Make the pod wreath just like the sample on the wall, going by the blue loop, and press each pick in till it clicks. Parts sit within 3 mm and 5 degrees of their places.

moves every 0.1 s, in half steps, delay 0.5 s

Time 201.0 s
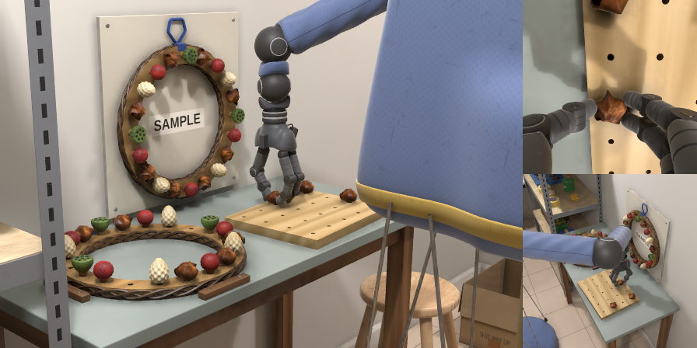C513 R508617691502600498575497433031t500472677i515525679m485526678e600480708

hold
Rt500503499i500498499m500498499
Rt500499500i500499500m500499500
Rt500498500i500501500m500502500
Rt500497500i500503500m500503500
Rt500497500i500504500m500504500
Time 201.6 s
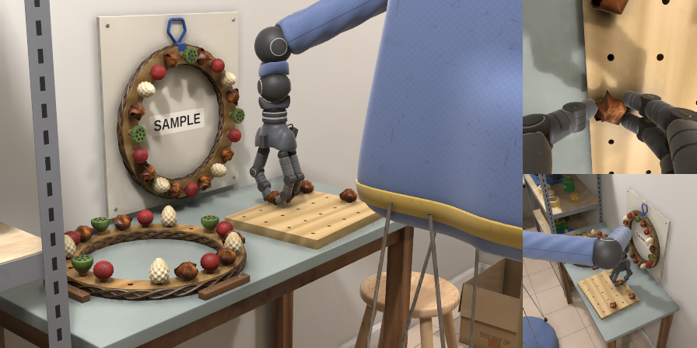C513 R508617691502600498575497433030t500473676i515524678m485525678e600480708

Rt500496500i500507500m500505500
hold
Rm500503500
hold
hold
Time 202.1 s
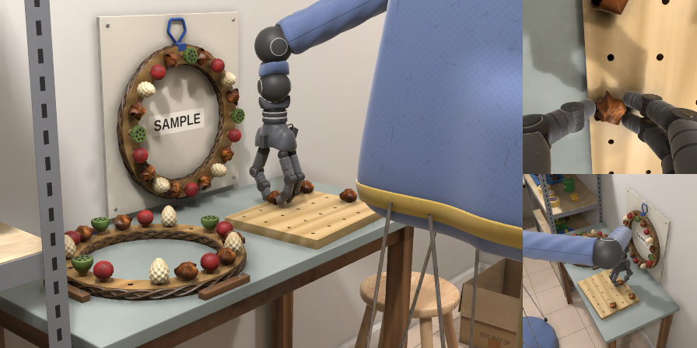C513 R508617691502600498575497433035t500470677i515526678m485527678e600480708

hold
R503496496
R505496497
hold
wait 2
Rt500505500i500495500m500496500
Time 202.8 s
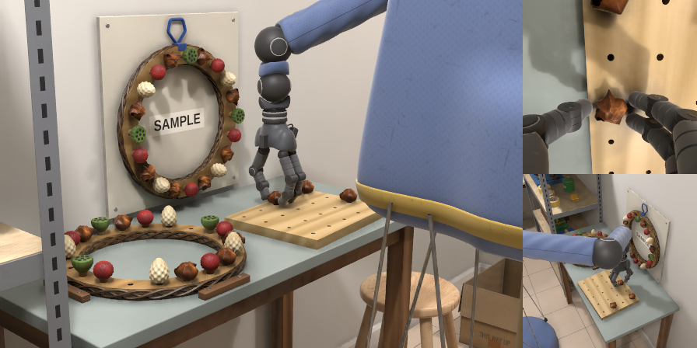C513 R508617691502600498575497433044t500466677i515533678m485532678e600480708

hold
Rt500505500i500495500m500496500
Rt500505500i500495500m500496500
Rt500505500i500495500m500496500
Rt500500499i500495500m500496500
Rt500502499i500498499m500499500
R498498498t500505498i500497498m500498499
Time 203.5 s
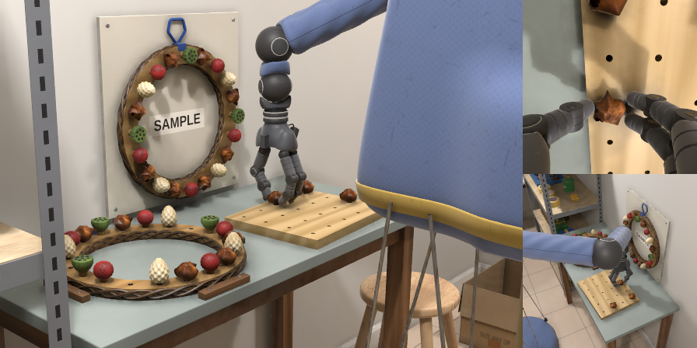C513 R508617691502600498575497433037t500470677i515529678m485530678e601480708

Rt500509498i500496498m500497499
Rt500509498i500494499m500495499
Ri500494499
Rt500507498
hold
